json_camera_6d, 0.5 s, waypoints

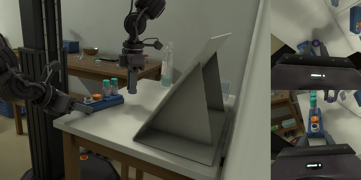R -168 53 679, 58 28 76, 72 25 -64, 57. L -13 -7 719, -5 95 31, 27 32 -91, 28. Base. Camera 289, 5 -95 -31
{"right": {"position": [-0.168, 0.053, 0.679], "rotation": [0.374, -0.926, 0.057, 0.722, 0.252, -0.645], "gripper": 0.057}, "left": {"position": [-0.013, -0.007, 0.719], "rotation": [0.962, -0.035, 0.272, 0.269, 0.315, -0.910], "gripper": 0.028}, "base": [0.000, 0.000, 0.000]}

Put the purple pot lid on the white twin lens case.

{"right": {"position": [-0.169, 0.054, 0.679], "rotation": [0.376, -0.925, 0.051, 0.721, 0.258, -0.644], "gripper": 0.047}, "left": {"position": [-0.088, 0.005, 0.655], "rotation": [0.281, -0.292, 0.914, 0.959, 0.131, -0.252], "gripper": 0.000}, "base": [0.000, 0.000, 0.000]}
